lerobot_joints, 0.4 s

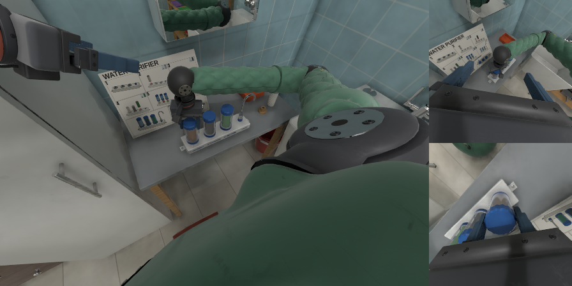R joints 46 58 -57 137 70 -101 109, 516 -235 139, 0 0 -100, 62 78 0, 57. L joints 116 42 -89 144 76 -44 -128, 463 -75 504, 30 -75 -59, -93 -38 0, 110. Torso joints 718. Camera 116 -46 664, 43 -34 -83, -62 -79 0
{"right_j1.pos": 46.2, "right_j2.pos": 58.3, "right_j3.pos": -57.3, "right_j4.pos": 137.0, "right_j5.pos": 70.1, "right_j6.pos": -101.0, "right_j7.pos": 108.8, "right_grip.pos": 52, "left_j1.pos": 115.5, "left_j2.pos": 42.2, "left_j3.pos": -88.6, "left_j4.pos": 144.2, "left_j5.pos": 76.2, "left_j6.pos": -44.1, "left_j7.pos": -128.1, "left_grip.pos": 100, "t1.pos": 717.7}

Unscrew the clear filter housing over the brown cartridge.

{"right_j1.pos": 49.6, "right_j2.pos": 59.3, "right_j3.pos": -61.1, "right_j4.pos": 137.0, "right_j5.pos": 71.2, "right_j6.pos": -99.0, "right_j7.pos": 59.3, "right_grip.pos": 43, "left_j1.pos": 115.5, "left_j2.pos": 42.2, "left_j3.pos": -88.6, "left_j4.pos": 144.2, "left_j5.pos": 76.2, "left_j6.pos": -44.1, "left_j7.pos": -128.2, "left_grip.pos": 100, "t1.pos": 717.5}
